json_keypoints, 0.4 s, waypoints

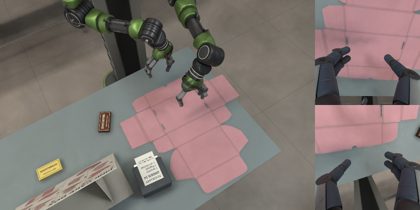R 392 -4 110, 8 -26 -96, -4 -97 25, 79, tips 0 -49 146, 12 48 147, -12 48 147. L 592 47 110, 9 0 -100, -2 -100 0, 80, tips 0 49 145, 12 -48 147, -12 -48 147. Base. Camera 1001 -290 1004, -44 19 -87, 47 88 -4
{"right": {"points": [382.3, 26.5, 225.1, 394.1, 43.5, 97.0, 390.5, -52.2, 122.2], "thumb": [0.0, -48.6, 145.9], "index": [11.5, 47.6, 146.9], "middle": [-11.5, 47.6, 146.9]}, "left": {"points": [581.6, 47.2, 229.4, 591.3, -2.8, 109.9, 593.2, 96.8, 109.9], "thumb": [0.0, 48.8, 145.3], "index": [11.5, -47.8, 146.9], "middle": [-11.5, -47.8, 146.9]}, "base": [0.0, 0.0, 0.000]}

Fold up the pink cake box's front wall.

{"right": {"points": [397.1, 58.0, 160.4, 397.8, 42.7, 31.4, 396.5, -44.2, 80.1], "thumb": [0.0, -48.8, 145.8], "index": [11.5, 47.4, 146.9], "middle": [-11.5, 47.4, 146.9]}, "left": {"points": [594.6, 49.2, 174.5, 597.1, -1.3, 54.7, 599.0, 98.6, 54.3], "thumb": [0.0, 49.0, 145.0], "index": [11.5, -48.2, 146.9], "middle": [-11.5, -48.2, 146.9]}, "base": [0.1, -0.2, 0.000]}
